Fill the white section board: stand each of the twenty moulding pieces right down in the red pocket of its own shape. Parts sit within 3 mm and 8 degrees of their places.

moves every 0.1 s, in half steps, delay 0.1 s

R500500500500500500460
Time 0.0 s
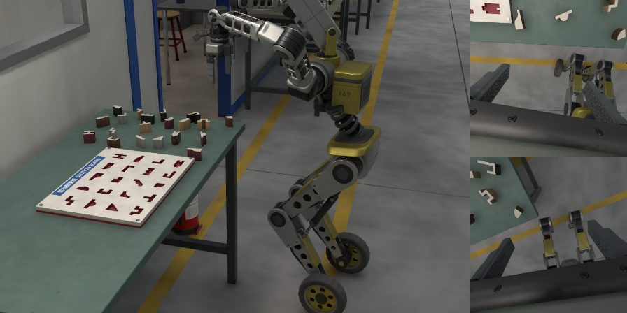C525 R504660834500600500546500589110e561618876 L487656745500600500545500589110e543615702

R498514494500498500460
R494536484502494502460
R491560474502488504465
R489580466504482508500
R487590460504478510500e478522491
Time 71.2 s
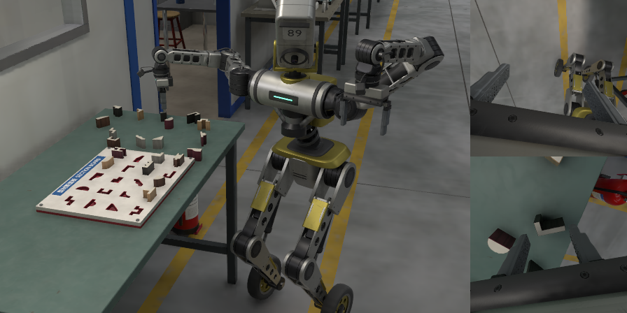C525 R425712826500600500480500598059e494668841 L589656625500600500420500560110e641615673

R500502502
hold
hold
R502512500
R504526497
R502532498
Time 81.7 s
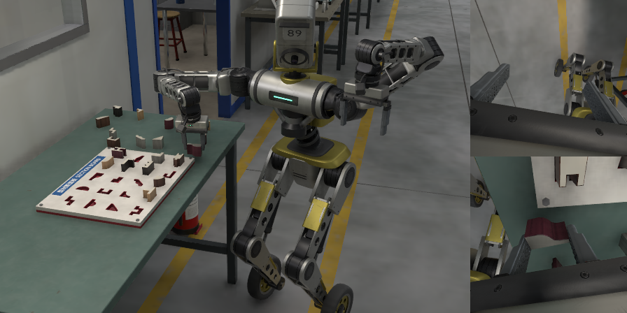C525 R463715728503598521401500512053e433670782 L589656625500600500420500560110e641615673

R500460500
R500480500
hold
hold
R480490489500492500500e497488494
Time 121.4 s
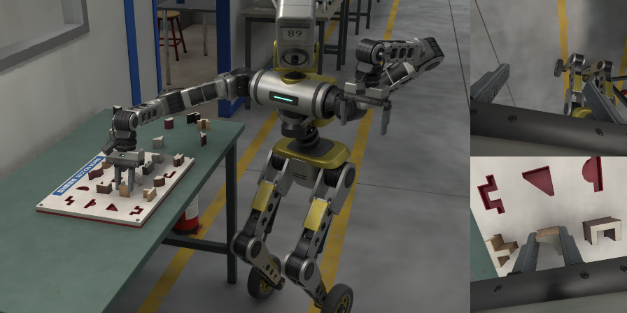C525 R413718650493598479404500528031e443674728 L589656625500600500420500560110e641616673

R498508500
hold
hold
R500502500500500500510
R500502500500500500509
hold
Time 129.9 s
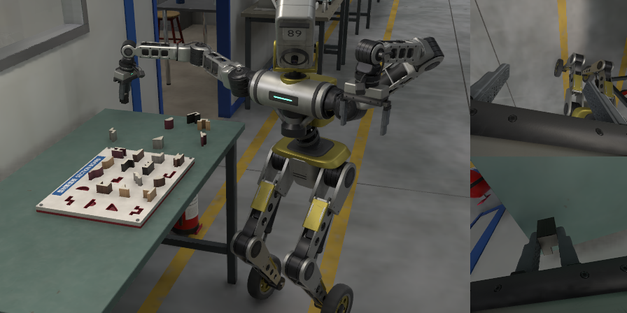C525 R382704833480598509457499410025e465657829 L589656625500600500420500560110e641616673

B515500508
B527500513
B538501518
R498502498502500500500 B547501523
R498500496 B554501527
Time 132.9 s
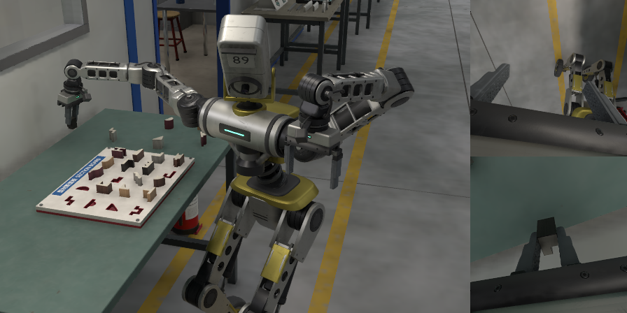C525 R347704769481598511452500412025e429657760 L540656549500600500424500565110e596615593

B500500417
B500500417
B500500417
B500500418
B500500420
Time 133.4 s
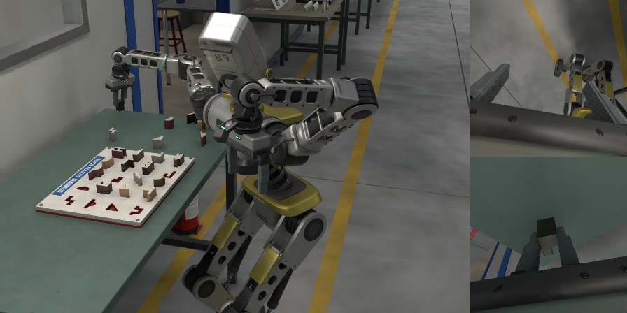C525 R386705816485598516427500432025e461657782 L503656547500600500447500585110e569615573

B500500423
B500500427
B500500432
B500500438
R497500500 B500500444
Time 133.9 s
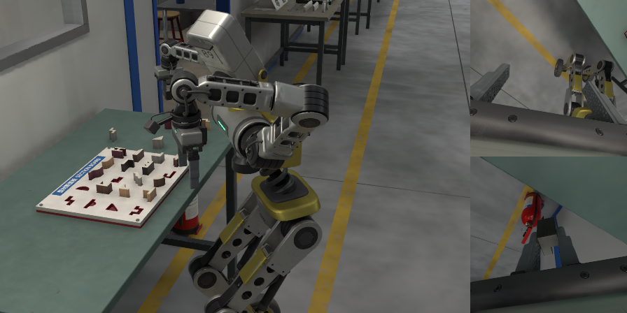C525 R432705847490598520411500455025e495657793 L469656556500600500473500596110e540615562

B500500451
B500500459
R498498499 B500500467
L501500498 B500500475
R498500499 B500500484
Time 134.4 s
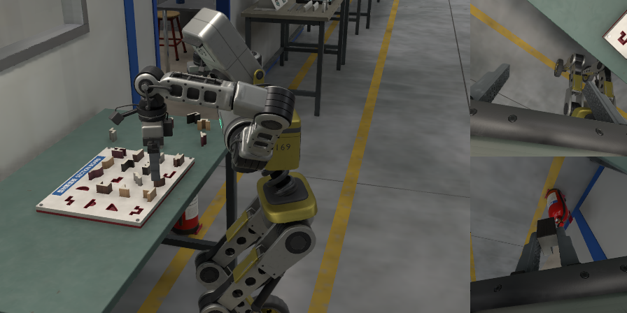C525 R464704859493598521404500471025e516657795 L451656566500600500490500600110e521615560

R497500498500498500500 L501500498
hold
hold
hold
hold
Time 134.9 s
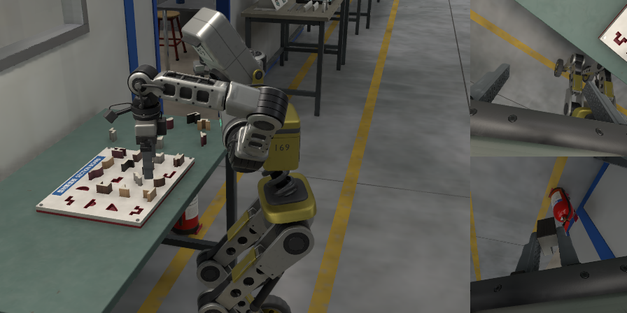C525 R468704860494598521404500473025e520657795 L448656568500600500493500600110e518616559

R492494476500502500500
R482490450
R473490423500504500500
R467496407500508500500
R462498400500510500500
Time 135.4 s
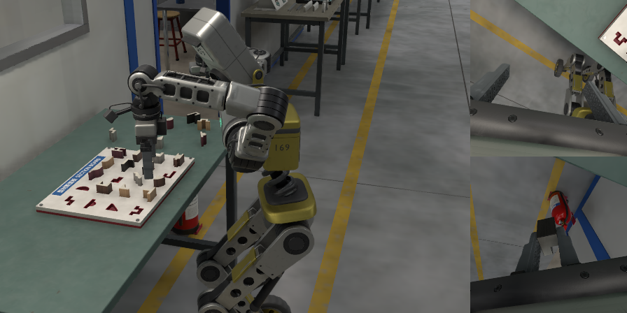C525 R464703848494597522403500475025e524656793 L448656568500600500493500600110e518616559

R461500397497510501500
R463500398497510501500
R463500398498510499500
R461500397498510499500e484504506
R461500397500508500500e477508509
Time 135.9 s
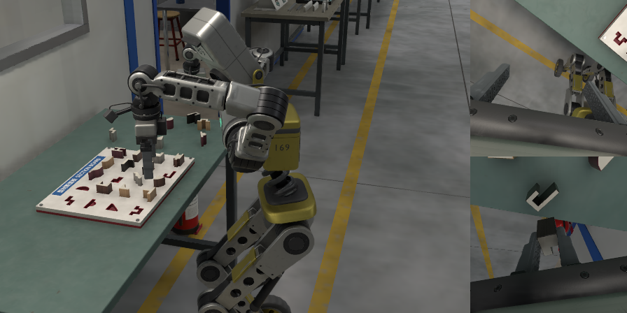C525 R454703821497597522401500485025e526653792 L448656568500600500493500600110e518616559

R463500398499508502500e469510511
R461500397497510501500
R460500399498510499500
R462502400500510500500
R463502398500510500500
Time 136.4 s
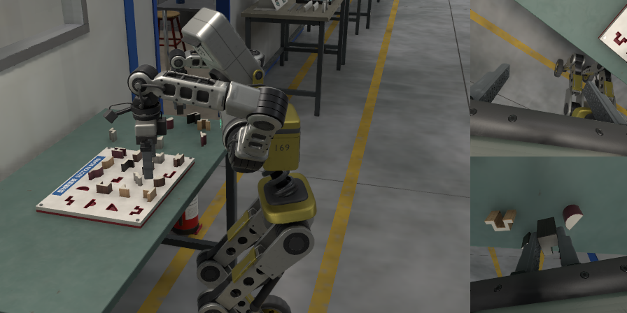C525 R443703791498597523400500494025e513657796 L448656568500600500493500600110e518616559

R463500398498510499500
R462500400497510501500
R463500402499510502500
R467500410500508500500
R469500418500508500500e403534485
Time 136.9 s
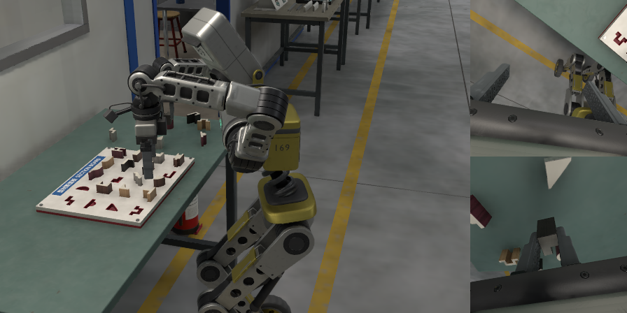C525 R434703767500598522400500502025e493664798 L448656568500600500493500600110e518616559

R469502418500508500500e411512476 Le498500499
R467500410500508500500e406494468 Le498500499
R464498404500508500500e401486458 Le500500500
R463500398498510499500e404478450 Le500500500
R463500398497510501500e412466444
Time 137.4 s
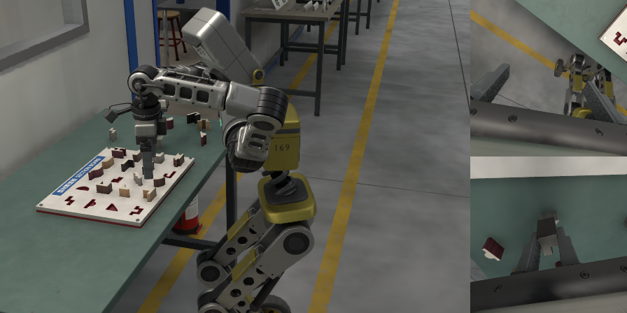C525 R425703743502597523400500509025e467667790 L448656568500600500493500600110e518616559

R463500398499510502500e418454435
R463500398499510502500e423452427
R463500398500510500500e432442421
R462500400500508500500e441440415
R462500400499508502500e447456412
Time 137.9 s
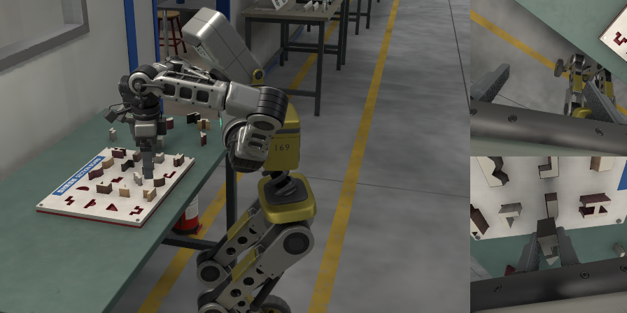C525 R414703713504597523402500519025e441652767 L448656568500600500493500600110e518616559

R463500398497510501500e449482408
R463502398497510501500e454494404
R463504398499508502500e461498401
R464508401499506502500e467506400
R468520413499504502500e475514413
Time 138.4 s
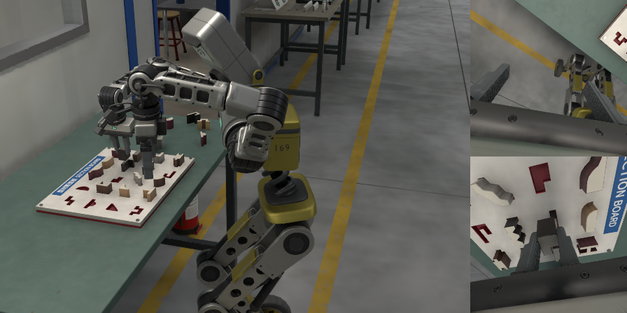C525 R406703689506597522404500527025e432649746 L448656568500600500493500600110e518616559

R478538441e484520440
R487546468500502500500e492522469
R493542488
R498530496
R502516501
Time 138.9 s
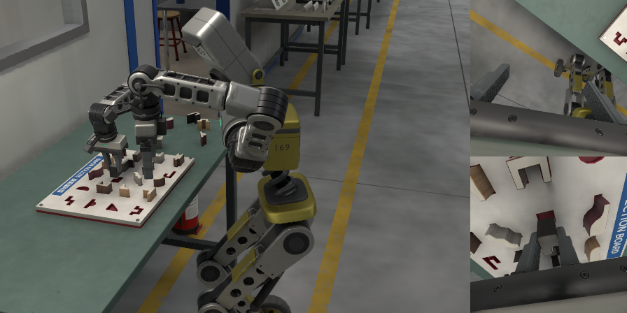C525 R401713677506597521404500529025e427654731 L448656568500600500493500600110e518616559

hold
hold
hold
R500504500497498501500
R500508500
R500512500
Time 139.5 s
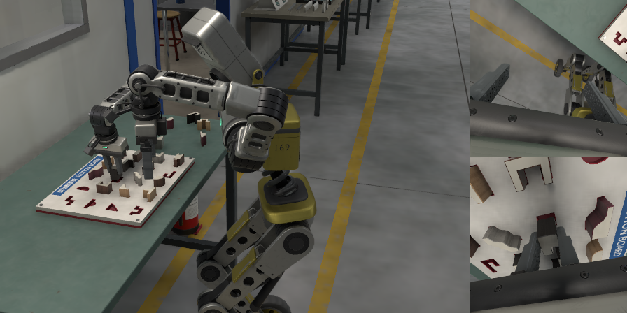C525 R401714677506598521404500528025e427655732 L448656568500600500493500600110e518616559

R500514500
R500516500
R500516500
R500512500
R500508500
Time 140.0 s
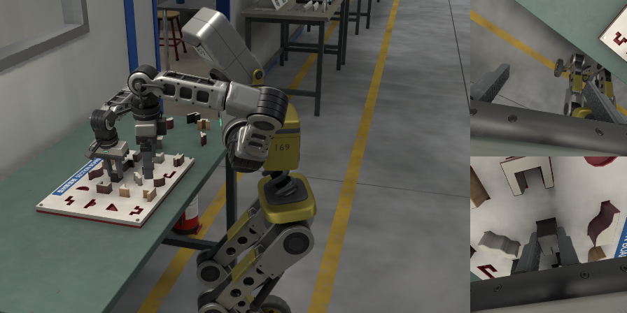C525 R401718677506598520404500528025e427657732 L448656568500600500493500600110e518616559

R500506500
hold
hold
R500502500500500500510
R500502500500500500509
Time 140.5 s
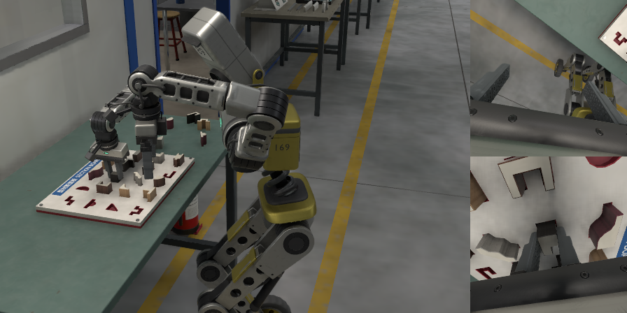C525 R401719677506598520404500528030e427658732 L448656568500600500493500600110e518616559

hold
hold
R500486500
R500460500
R504446519500502500500
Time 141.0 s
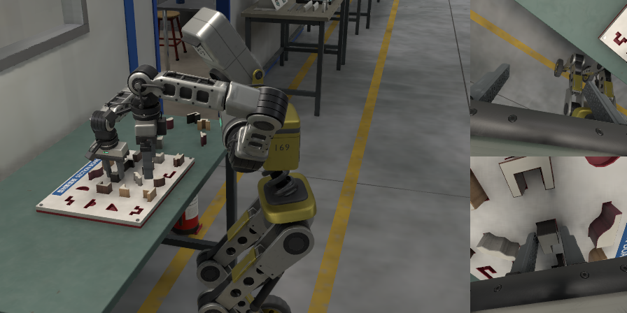C525 R401717677506598520404500528034e427657732 L448656568500600500493500600110e518616559

R513450554
R522466585497504501500e524476589
R526482600494508501500e533486604
R527494605494510501500e543498611
R528498608496510500500e551506606
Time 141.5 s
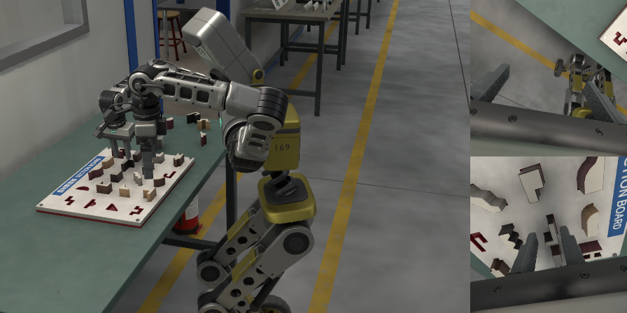C525 R406708696505598518405499532034e432652749 L448656568500600500493500600110e518616559

R528500608497510501500e558508602
R528500608496510502500e567508595
R528500608496510502500
R528500608496510500500
R528500608496510500500
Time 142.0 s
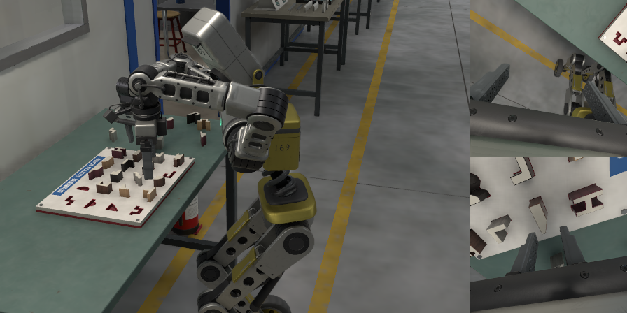C525 R414708725505599513409499541034e449654776 L448656568500600500493500600110e518616559

R528500608496512502500
R528500608496512502500
R528500608496510502500
R528500608496510502500
R528502608496510502500
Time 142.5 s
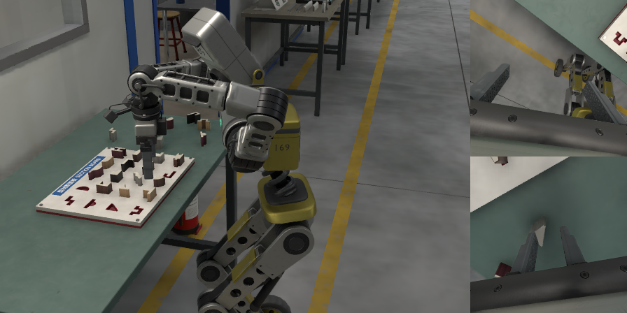C525 R421708754504600508413500550034e473661793 L448656568500600500493500600110e518616559

R528502608496510502500
R528500608496510502500
R528500608496510502500
R526502607496510502500
R525506602498510503500e548518500
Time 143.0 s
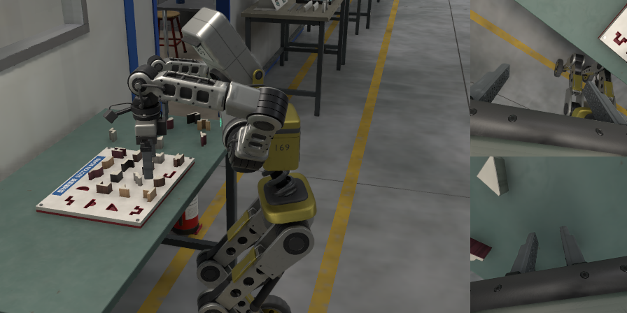C525 R429708783502600503418500557034e495667798 L448656568500600500493500600110e518616559

R521510589498510503500e534518498
R516514567499508502500
R510518544499506502500
R507518523
R502508508500502500500
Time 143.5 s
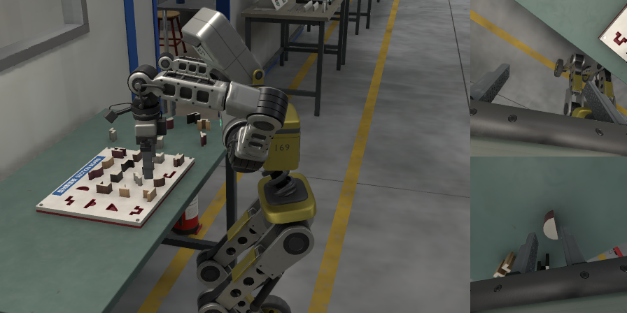C525 R433712802500600500423500563034e504671798 L448656568500600500493500600110e518616559

hold
hold
hold
hold
R500512500
R501526498
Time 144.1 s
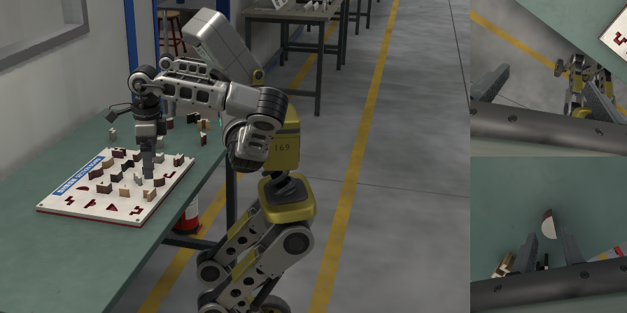C525 R433712802500600500423500564034e504670798 L448656568500600500493500600110e518616559

R501534498
R500534500
R500528500
R500520500
R500510500
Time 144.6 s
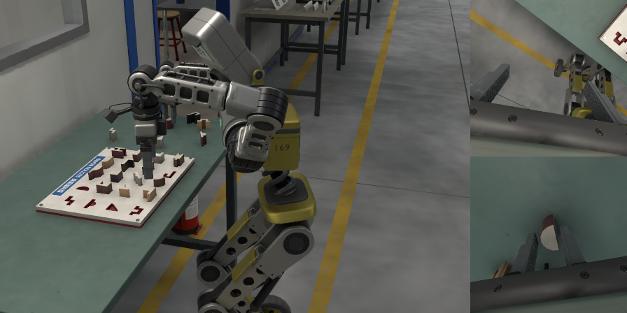C525 R433720802500600500423500564034e505671798 L448656568500600500493500600110e518616559

hold
hold
R500500500500500500466
hold
hold
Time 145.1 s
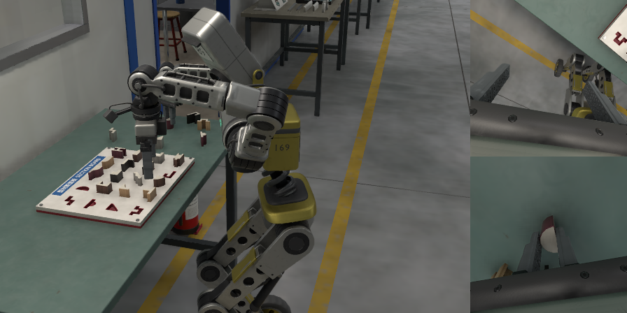C525 R433721802500600500423500564022e505671798 L448656568500600500493500600110e518616559

hold
R500496500
R500486500
R500470500
R500454500
R500446500
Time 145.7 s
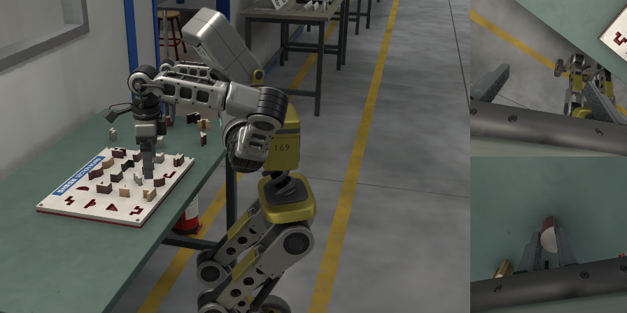C525 R433717802500600500423500564022e505670798 L448656568500600500493500600110e518616559

R500446500
R500460500
hold
hold
hold
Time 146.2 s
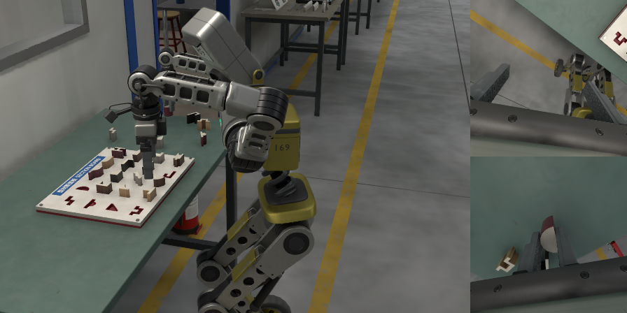C525 R433707802500600500423500564022e503670798 L448656568500600500493500600110e518616559

R500500500
R498498496500498500500
R491488480500494500500
R482478458500486500500
R472478430500476500500
R463486410500466500500
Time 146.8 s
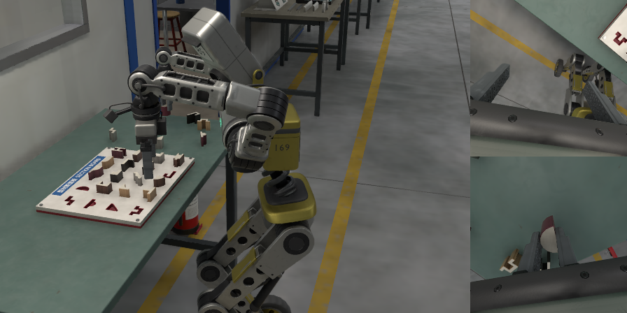C525 R431704796500600500418500558022e501669798 L448656568500600500493500600110e518616559

R461494401500460500500
R459498400500456500500
R459500400498456499500
R458500399497456501500e434478484
R459500400499456502500e434472481
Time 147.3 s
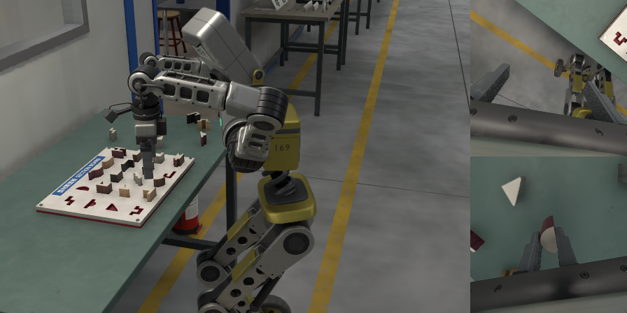C525 R420703769501600500403501523022e486664797 L448656568500600500493500600110e518616559

R459498400499456502500
R460500399500456500500
R460502399500456500500
R459500400500456500500
R459500400498458499500
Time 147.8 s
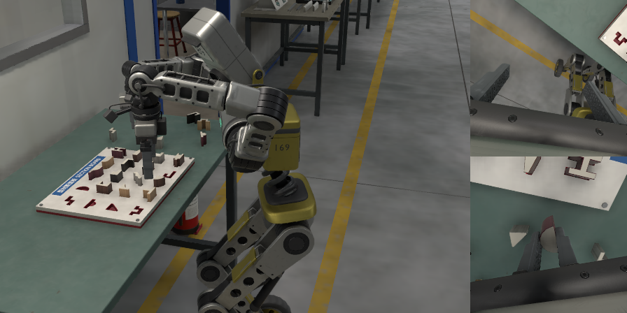C525 R409703742500600501402500482022e466658789 L448656568500600500493500600110e518616559

R458498399497458501500
R459500400499456502500e429482436
R459500400499456502500e434482432
R459500400500456500500e435488423
R459500400500456500500e440494419
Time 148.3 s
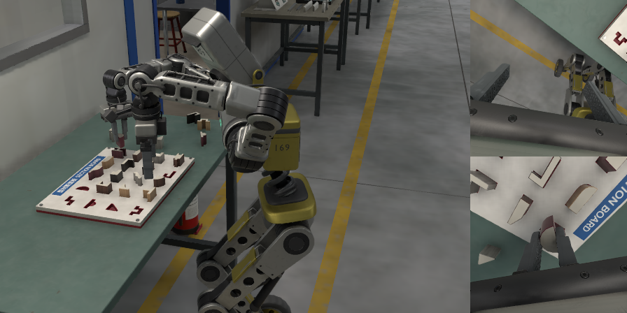C525 R398703715500600500417500445022e446653773 L448656568500600500493500600110e518616559

R459500400499458502500e445496412
R459498400499458502500e451498409
R459500400499456502500e457500404
R459500400499456502500e463502398
R459502400499458502500e471504393
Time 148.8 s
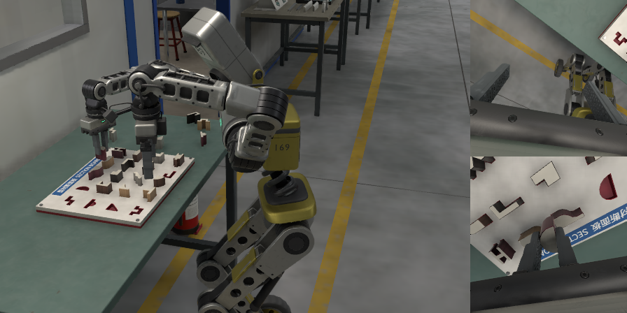C525 R387703688500600500446500416022e432652748 L448656568500600500493500600110e518616559

R459506400499462502500e478506386
R461514406500468500500
R470528428500480500500
R480542454501490503500
R489548481
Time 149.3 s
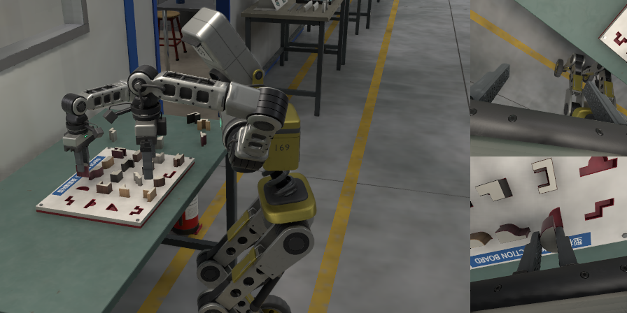C525 R378709664500600500471500404022e427657717 L448656568500600500493500600110e518616559

R494546494
R497536501
R500526500
R500520500
R501520503
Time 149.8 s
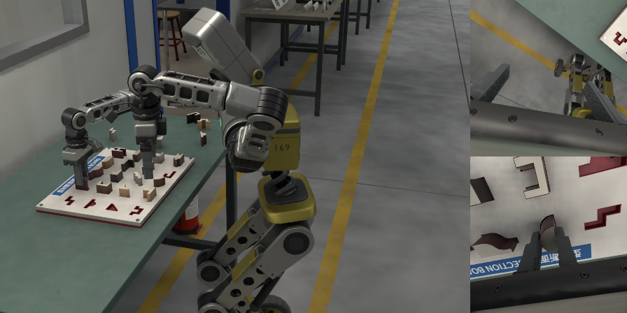C525 R377717663500600500472500404022e426661716 L448656568500600500493500600110e518616559

hold
R500504500
hold
hold
R500502500500500500510
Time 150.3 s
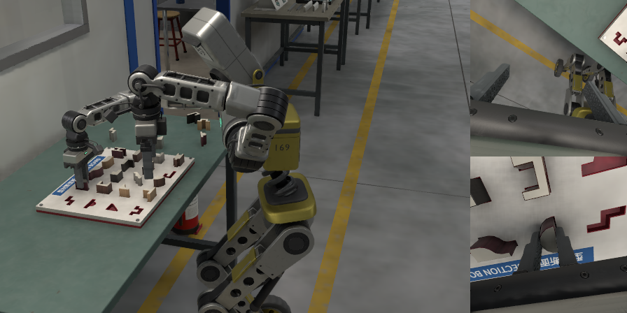C525 R377719664500600500471500404022e426663717 L448656568500600500493500600110e518616559

hold
hold
hold
R500494500
R500474500
R504452505500502500500e501470506
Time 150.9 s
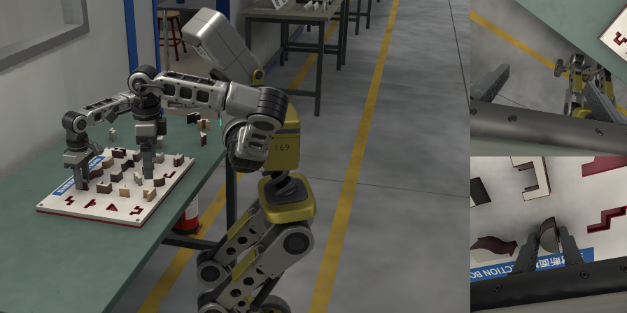C525 R377719664500600500471500404032e426663717 L448656568500600500493500600110e518616559

R517450532500510500500e502466549
R534460562500520500500e502470587
R548476585498538499500e507480611
R555488592498554499508e517488618
R556496595500564500500e528490615
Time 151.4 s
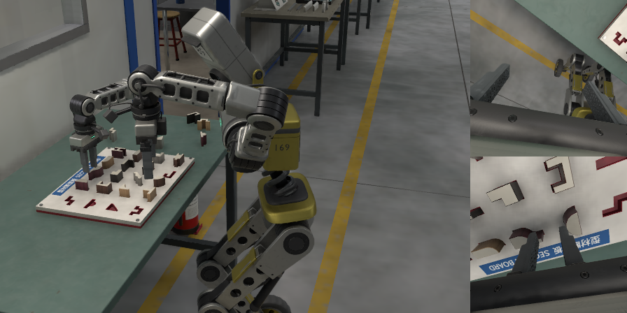C525 R384709675499600500457500410032e427656732 L448656568500600500493500600110e518616559

R556500595501568498500e535492605
R556502595501570498500e542496601
R557502596501570498500e551498599
R556500598501570498500e557500593
R554500597501570498500e563504588
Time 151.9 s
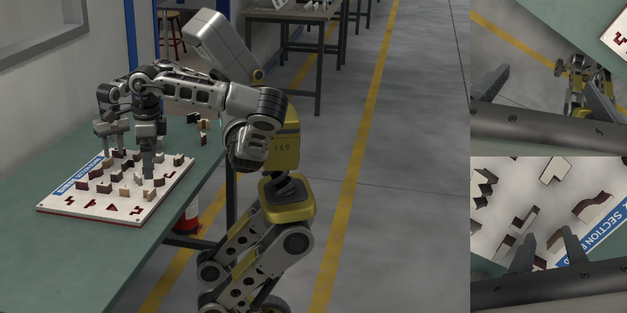C525 R400708703499600500410499457040e441654766 L448656568500600500493500600110e518616559

R556502595500570500500e570506583
R556502595500570500500
R554500597499570497500
R554500597499570497500
R556502595501568498500
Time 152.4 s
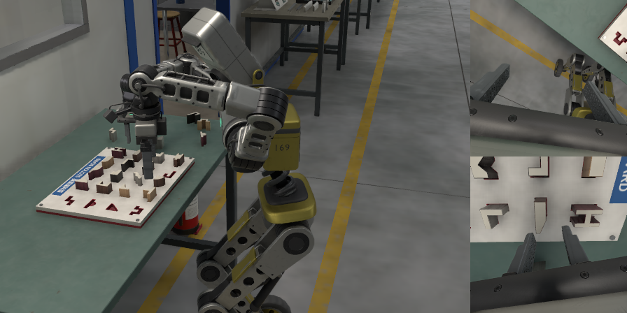C525 R413708726499600500401499513040e457656783 L448656568500600500493500600110e518616559

R555504592501568498500
R547508582500566500500
R538510570500560500500
R526514548501544498500
R518518528501528498500
